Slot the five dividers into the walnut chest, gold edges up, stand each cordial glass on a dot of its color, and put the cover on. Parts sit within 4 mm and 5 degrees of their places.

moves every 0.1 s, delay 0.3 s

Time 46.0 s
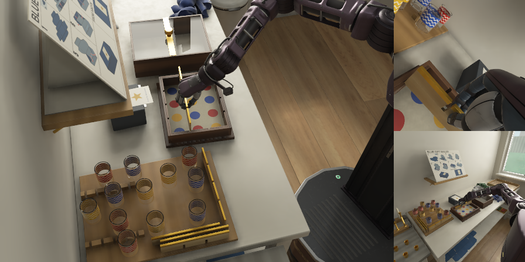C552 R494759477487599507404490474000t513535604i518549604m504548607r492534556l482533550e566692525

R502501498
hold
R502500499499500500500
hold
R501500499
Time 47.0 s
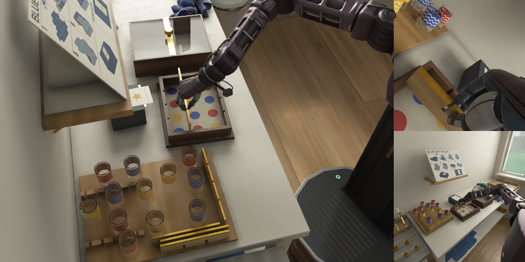C552 R494760476487599506404489474000t513535604i518549604m504548607r492534556l482533550e565692525

R501512500
R501512500
R501510500
R501508499
R501505499
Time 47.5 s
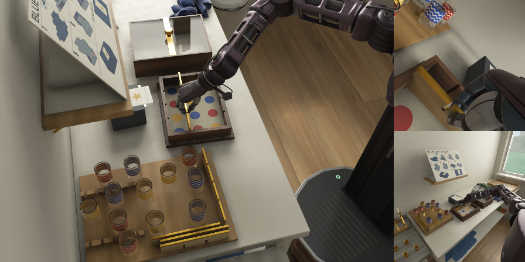C552 R494765477488599505404489474000t513535604i518549604m504548607r492534556l482533550e565694524

R501502500
hold
R501500500
hold
Rt499501500i500496499m500498499
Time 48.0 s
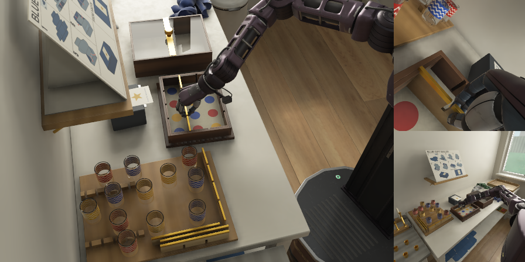C552 R494768477487599505404489474000t513535604i518549604m504548607r492534556l482533550e565696523

Ri500499500m500499500
Rt500499500i500501500m500501500
R501499500t500498500i500503500m500503500
R501497500t500496500i499505500m499505500
R501486499t500492499i501507500m500505499
R501473498t500493500i502503501m501503499
R503464494i502499501m502501499
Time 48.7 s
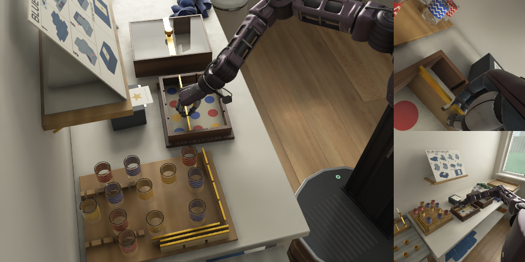C552 R494768477488599505404489474006t513532605i518552604m504551607r492534556l482533550e565696523

R505462488499500500500i501497500
R509473473e494489493
R512487459499500499500
R514496451499499499500
R516499449499499498500
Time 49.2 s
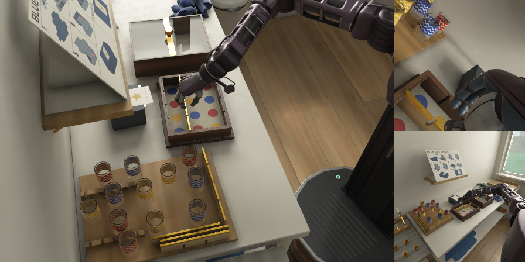C552 R496752471487599504404489475015t513525605i519553605m505554605r492534556l482533550e565690525

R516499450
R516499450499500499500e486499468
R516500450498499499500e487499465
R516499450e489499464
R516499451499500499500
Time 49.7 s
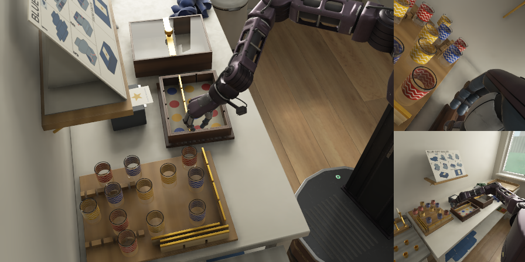C552 R504751445490599502404491474015t513525605i519553605m505554605r492534556l482533550e558690510

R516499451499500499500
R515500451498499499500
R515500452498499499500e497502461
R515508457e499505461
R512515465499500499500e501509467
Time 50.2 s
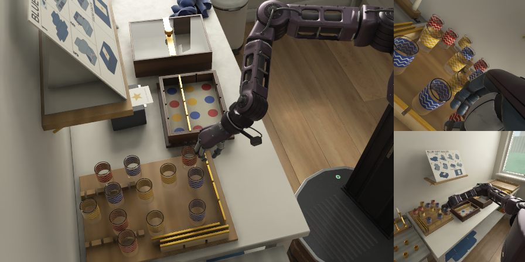C552 R511751418492600499404492473015t513525605i519553605m505554605r492534556l482533550e553691489

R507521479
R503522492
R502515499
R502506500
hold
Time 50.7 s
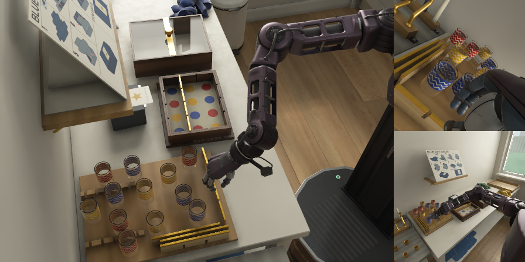C552 R516759403494600498404493473015t513525605i519553605m505554605r492534556l482533550e553696475

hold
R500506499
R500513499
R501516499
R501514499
